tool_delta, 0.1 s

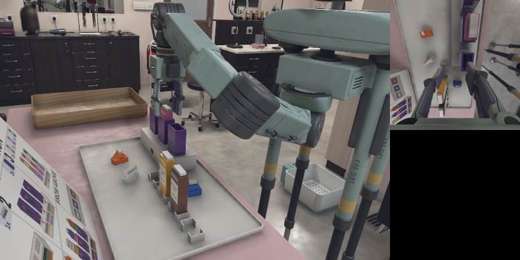R -66 289 816, -1 100 1, 89 0 46, 48. Base. Camera 1343, 2 40 92, 100 -5 0

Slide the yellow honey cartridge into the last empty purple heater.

R445478500500499500500 B500500500
